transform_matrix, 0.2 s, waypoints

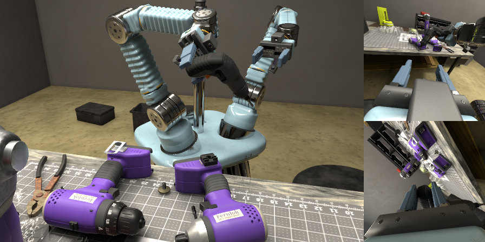R 452 -330 191, 71 -62 -34, 14 59 -80, 37. L 389 -36 169, 49 -85 -17, -86 -50 1, 65. Camera 1037 -686 366, -80 45 -40, 49 87 -1
right matrix: -0.694 0.137 0.707 0.452 -0.518 0.586 -0.622 -0.330 -0.500 -0.798 -0.335 0.191; gripper: 0.037
left matrix: 0.099 -0.865 0.492 0.389 -0.143 -0.502 -0.853 -0.036 0.985 0.015 -0.173 0.169; gripper: 0.065

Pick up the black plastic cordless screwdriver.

right matrix: -0.511 0.034 0.859 0.459 -0.760 0.449 -0.470 -0.300 -0.401 -0.893 -0.203 0.200; gripper: 0.027
left matrix: 0.089 -0.865 0.494 0.391 -0.148 -0.502 -0.852 -0.040 0.985 0.003 -0.173 0.168
